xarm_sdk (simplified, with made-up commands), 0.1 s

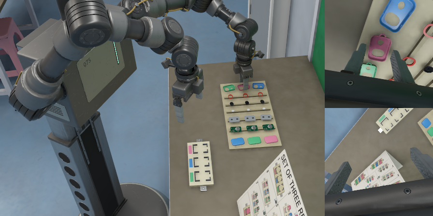R 457 8 421, 0 0 -100, 0 100 0, 110. L 385 600 34, 0 0 -100, 66 -75 0, 46. Camera 986 -834 1349, -44 59 -68, 85 52 -11
right.set_servo_cartesian([456.6, 8.3, 421.1, -180.0, 0.0, -180.0])
right.set_gripper_position(850)
left.set_servo_cartesian([385.0, 600.3, 33.7, -180.0, 0.1, 41.3])
left.set_gripper_position(357)

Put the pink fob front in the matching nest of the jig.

right.set_servo_cartesian([456.6, 8.4, 421.1, -180.0, 0.0, -180.0])
left.set_servo_cartesian([385.2, 600.6, 25.4, -179.9, 0.1, 41.3])
